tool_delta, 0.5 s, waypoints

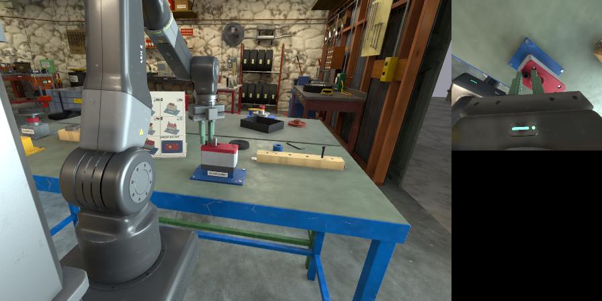R -59 239 722, 0 100 0, 85 0 52, 18. Base. Camera 367, 1 36 93, 100 -2 0

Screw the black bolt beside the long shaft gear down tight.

R500500500500500372500 B500500500
